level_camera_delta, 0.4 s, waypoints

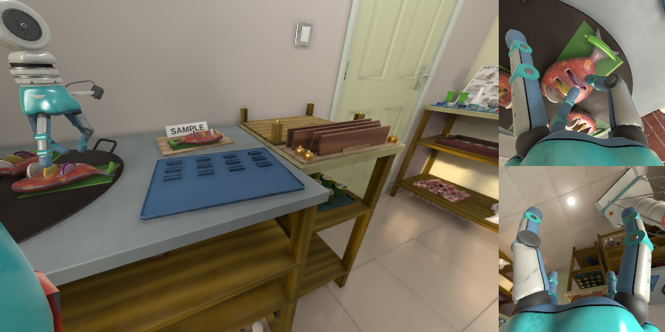R 434 -92 -163, 0 100 0, -77 0 64, 126, tips 0 -73 123, 72 0 123, 0 72 123, -72 0 123. L -387 147 376, 0 100 1, 95 0 31, 16, tips 0 15 123, 88 0 116, 0 -15 123, -88 0 115. Base. Head 40 27. Camera 221, 0 45 89, 100 0 0

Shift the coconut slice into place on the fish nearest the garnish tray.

R500500500i500500500 L426507481500513500501t500499500i506500495m500499500r492500494 B500500500
